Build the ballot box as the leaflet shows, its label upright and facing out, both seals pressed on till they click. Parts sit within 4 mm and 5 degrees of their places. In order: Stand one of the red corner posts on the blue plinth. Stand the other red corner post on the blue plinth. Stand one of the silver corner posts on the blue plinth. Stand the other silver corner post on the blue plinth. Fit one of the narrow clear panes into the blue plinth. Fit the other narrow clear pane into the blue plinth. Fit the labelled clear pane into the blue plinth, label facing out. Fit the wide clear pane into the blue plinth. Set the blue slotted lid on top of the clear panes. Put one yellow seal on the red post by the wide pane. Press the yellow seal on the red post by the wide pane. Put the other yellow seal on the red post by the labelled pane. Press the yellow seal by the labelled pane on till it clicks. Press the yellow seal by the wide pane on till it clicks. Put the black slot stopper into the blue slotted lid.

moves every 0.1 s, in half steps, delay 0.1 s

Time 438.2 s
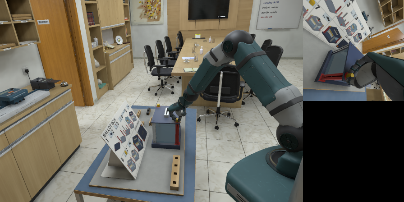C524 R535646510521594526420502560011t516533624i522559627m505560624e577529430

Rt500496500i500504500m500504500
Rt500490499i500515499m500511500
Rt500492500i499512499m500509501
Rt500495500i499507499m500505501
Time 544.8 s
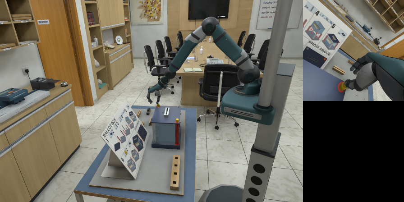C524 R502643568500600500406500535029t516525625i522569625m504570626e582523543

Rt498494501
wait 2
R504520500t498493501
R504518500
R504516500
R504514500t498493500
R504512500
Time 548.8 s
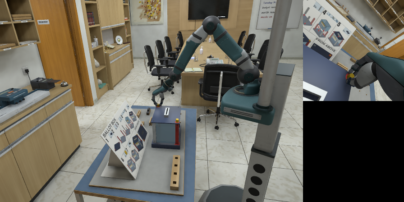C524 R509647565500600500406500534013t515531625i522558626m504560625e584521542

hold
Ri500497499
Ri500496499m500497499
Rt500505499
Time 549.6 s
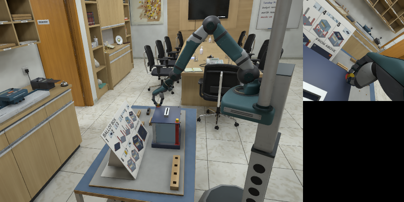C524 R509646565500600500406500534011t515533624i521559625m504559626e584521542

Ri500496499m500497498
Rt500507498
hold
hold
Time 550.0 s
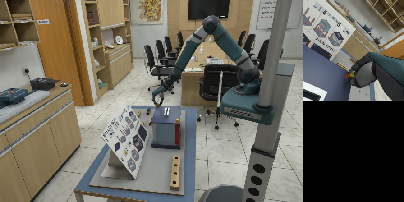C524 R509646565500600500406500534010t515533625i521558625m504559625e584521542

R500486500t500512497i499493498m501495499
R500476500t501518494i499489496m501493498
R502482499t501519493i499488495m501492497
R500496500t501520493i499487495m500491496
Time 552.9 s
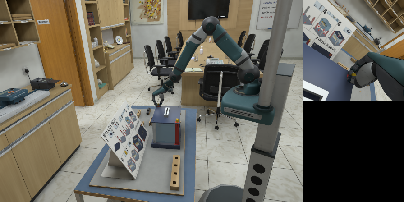C524 R509648565499600500406499534004t516537623i522552623m504559625e583522542

hold
Rt501527488i498489495m501485493
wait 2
R502512499t500514495i500495498m501492497
R502508499t501500500i501500500m501500500
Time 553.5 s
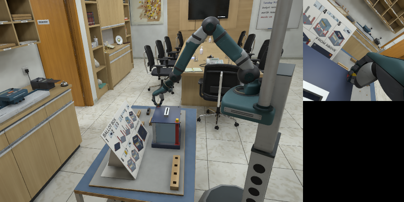C524 R509648565499600500406499534004t516537623i521552623m503559625e583522542

R502504499t500498500i501502500m500502500
R502502499t500496500i500504500m500504500
R500500500t499490500i500513501m500510500
Rt499486500i500519501m500514500
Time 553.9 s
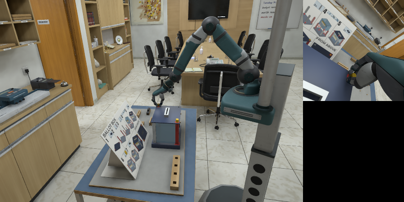C524 R509648565500600500406500534010t516533624i522555624m503562625e583522542

Ri499516501m501511500
Rt500495500i499507500m501503500
R500496500i499500500
R500492500t500501501
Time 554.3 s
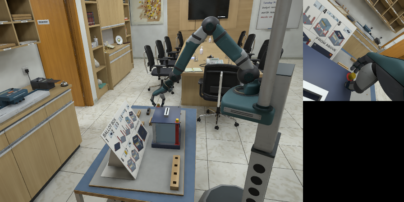C524 R509648565500600500406500534037t515521624i521572625m504573625e583522542

R500492500i500499501
Rm500499500
hold
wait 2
R502490499
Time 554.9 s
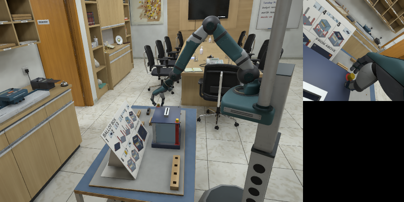C524 R509647565500600500406500534034t515522625i521571626m504571625e584521542

R502480499
R500476500
R500478500
R500486500
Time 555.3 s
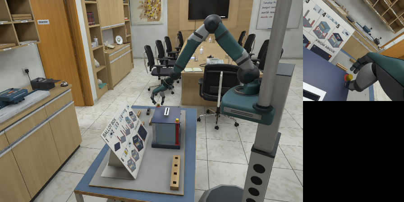C524 R509643565500600500406500534034t515522625i521571626m504571625e586519541

hold
hold
hold
Rt500506500i500494500m500496501
hold
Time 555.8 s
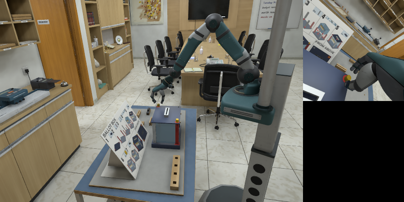C524 R509642565500600500406500534034t515522625i521571626m504571625e587518541

Rt500506500i500493500m500495500
Rt500505500i500493500m500494500
Rt500505500i500493500m500494500
Rt500505500i500493500m500494500
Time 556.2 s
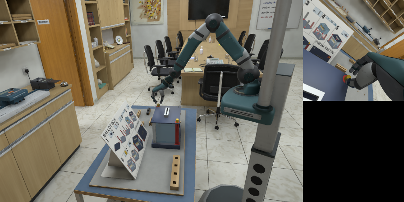C524 R509642565500600500406500534018t515530625i521562626m504564626e587518541

Rt500505500m500494500
Rt500505500m500495500
Rt500504499i500497499m500498499
Rt501510497i499493497m500496498
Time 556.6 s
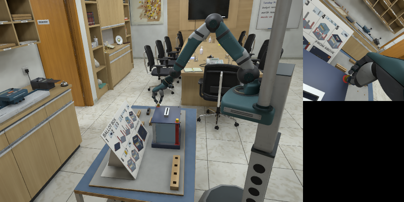C524 R509642565500600500406500534006t515536625i521556626m505558626e587518541

Rt500501500i500500499m500499500
Ri500503501
hold
hold
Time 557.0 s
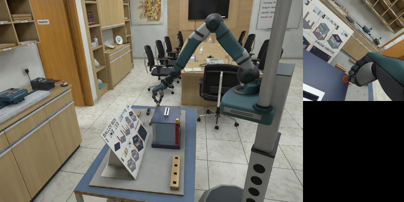C524 R509642565500600500406500534003t515538624i521556625m504556625e587518541

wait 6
R501508502
R503516501
R503516501
R502516499
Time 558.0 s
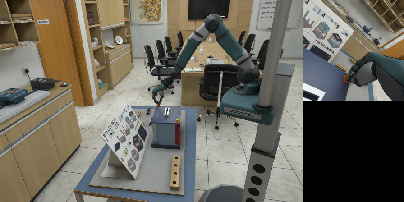C524 R509643565500600500406500534003t515537624i521557626m505555625e586519541

R502518499m499502501
R502522499m499503502
R502526499m499504503
R504528498m500505504
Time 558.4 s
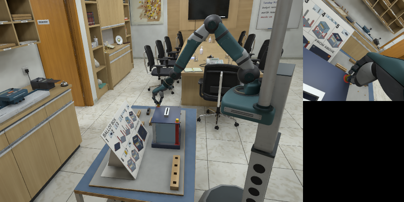C524 R509644565499600500406499534003t515537624i521557626m504553623e585520541

hold
Rm500506505
Rt499501500m499507505
Rm499508506
hold
Rm499509507
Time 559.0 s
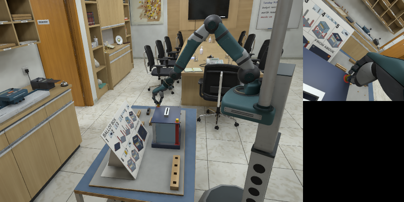C524 R509644565499600501406498534003t515537624i521557626m504553623e585520542

R503528496m499510507
hold
Rm500512507
R503532496499498494500m500513507
R502534499
R501534497498496492500m499514508
R501536497500496491500t499501499m499515508
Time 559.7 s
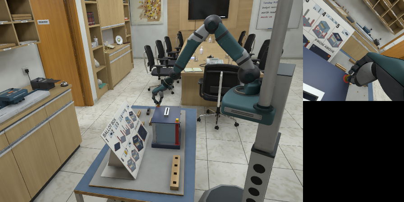C524 R508644566499600501406499533003t515537625i521557626m505553623e585520542

R501536497500496491500m499516508
R503536496498496492500m499517508
R502534495498496492500m499518509
R502534495498496492500t499502500m499519509
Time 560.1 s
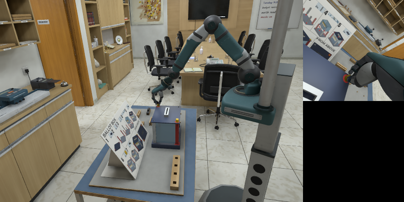C524 R508644566503600502405502530003t515536624i521557626m504552623e584521542

R504534494498496492500m499520510
R504534494498496492500m499521510
Rt499502500m499522510
Rt498502500m498523510
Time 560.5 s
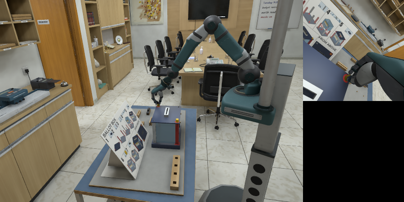C524 R508644566506600503404505528003t516537624i521557626m504552623e584521542

Rm498524510
Rm498525510
Rt498502499
Rm499526510
hold
Rm499527510
hold
R501536493497500495500m499528510
R503536492497498495500m499529510
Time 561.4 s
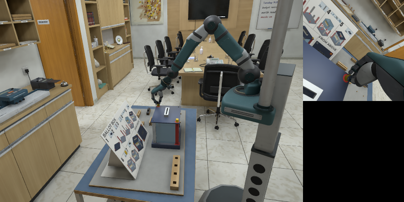C524 R508644566506600503404505527001t514538624i521557626m504553623e584521542

R503536492498498492500m498529510
Rm498530509
R503536492497498493500t500500501
Rm498531510
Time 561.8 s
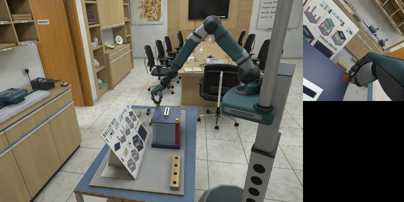C524 R508644566508600503404507526001t514539624i521557626m504553623e584521542

R500534491497498495500t500498500
R500534491497498493500t501497500i500499499
hold
Rt501497501
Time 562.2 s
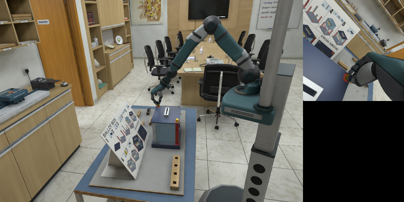C524 R508644566511599503404509525001t514539624i521557625m504554623e584521542

R504534494498500496500t501497501i500499500
Rt501501500i500498500m500512506
Rt501504499i500496499m500505503
Rm500503503
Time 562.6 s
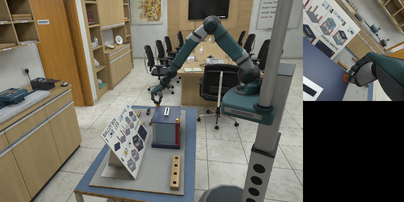C524 R508644566510599504404509525001t514539624i521556625m504553622e584521542

Rt501505499m500503503
R502524495t501507498i500497498
R502516495i499496499m500503503
R503508496t502508498i499496499
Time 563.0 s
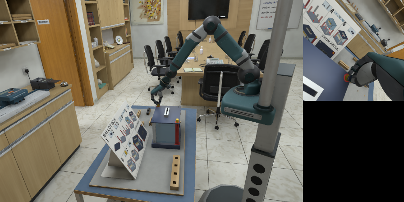C524 R508644565512599503404510525000t514539624i521554624m505553622e583521542

R503500496
R503492496t501505499i500498499
R501488497t501503499
R501490497t500494502i500502501m500502501
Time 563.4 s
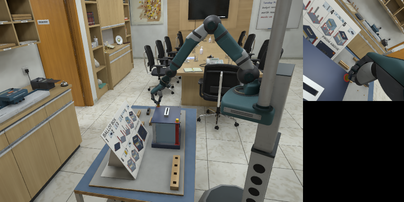C524 R509643565512599503404511525000t515543623i521554625m504555624e585520541

R499494498
hold
Rt500498500
Rt500495500i500505500m500505500
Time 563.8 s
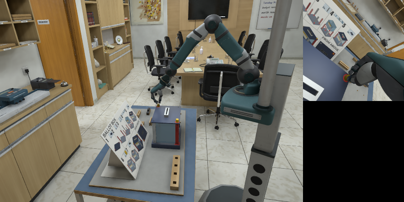C524 R509642564512599502404511525003t515538625i521556626m504556625e585519541

R502502499499502503500t500486500i500514500m500514500
R503502501499504507500t500487500
R503500501500506509500
R503500501498508510500
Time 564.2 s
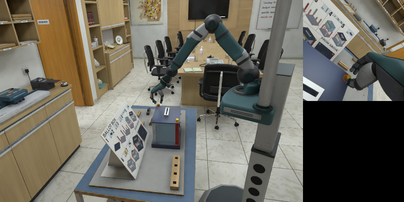C524 R509642564509600502404508527028t515526625i521568626m504569625e586519541

R503500501498508510500
R503502501498508510500
R503500501499506507500
R503500501498504505500
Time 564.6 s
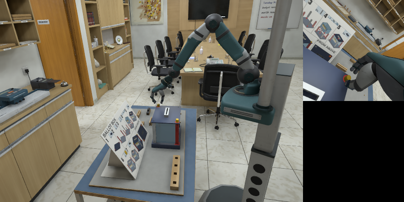C524 R509642564502600500405502532031t515524625i521570626m504570625e587519541

R501500502
hold
R500500500500500500500
R500502500
R500510500
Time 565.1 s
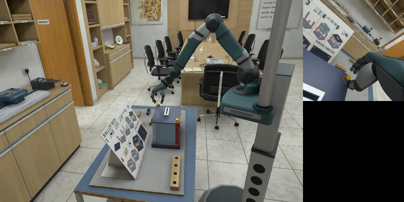C524 R509642565500600500406500534031t515524625i521570626m504570625e587518541

R500520500
R500524500
R500522500
R500514500
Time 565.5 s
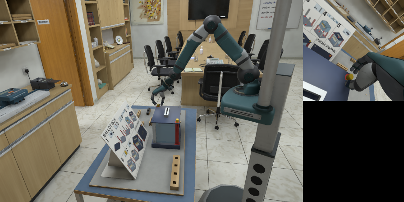C524 R509646565501600500406501534031t515524625i521570626m504570625e585520541

hold
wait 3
Rt500506500i500493500m500495500
hold
Rt500506500i500493500m500495500
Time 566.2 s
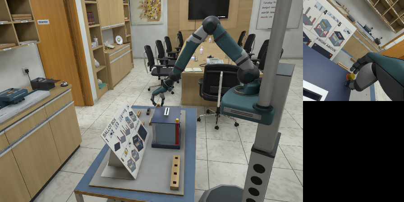C524 R509647565500600500406500534029t515525625i521569626m504569625e584521542

Rt500505500i500493500m500495500
Rt500504500i500493500m500495500
Rt500505500i500493499m500495500
Rt500505500i500498499m500495500
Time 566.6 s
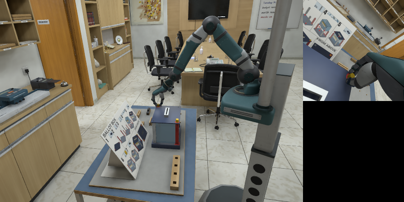C524 R509647565500600500406500534014t515532625i521560626m504562625e584521542

Rt500500499m500498500
Rt500505498i500495498m500499499
R501500502t501508497i500492498
Rt500507498i500494499
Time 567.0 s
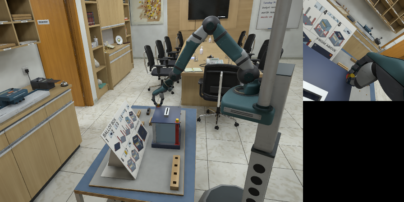C524 R509647565500600500406500534011t515533624i521557625m504560625e584521542

hold
Rm500498499
hold
hold
hold
Rt501507498
hold
Ri499495498
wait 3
R500498500t501508498m500497499
R500496500
hold
Ri500494498
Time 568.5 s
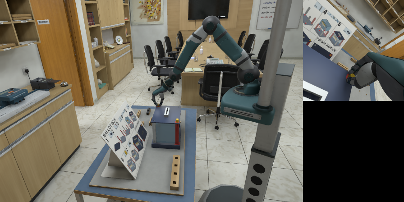C524 R509647565501600500406501534010t515533624i521556626m504560625e584521542

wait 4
R500496500
R500494500
hold
R503496501
hold
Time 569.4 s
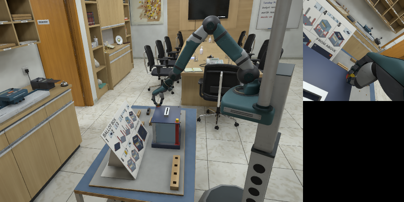C524 R509646565500600500406500534010t515533624i521556625m504560625e584521542

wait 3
R500498500
R500500500
R500502500
R500502500
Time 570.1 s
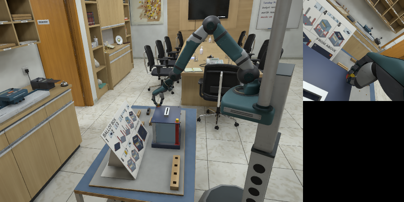C524 R509647565500600500406500534010t515533624i521556625m504560625e584521542

R500502500
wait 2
Rt501506499i499496499m500498499
Rt500502500i500499500m500499500
Rt500499500i500501500m500501500
Rt500497500i500503500m500503500
Rt500495500i500505500m500505500
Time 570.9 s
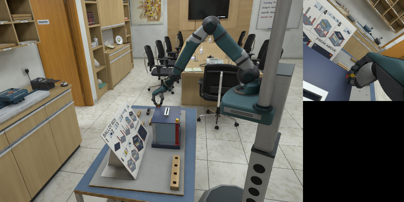C524 R509647565500600500406500534011t515532625i521557626m504561625e584521542

Rt500490500i500515499m500510500
Rt500493500i500512499m500507500
Rt500496500i500507500
hold
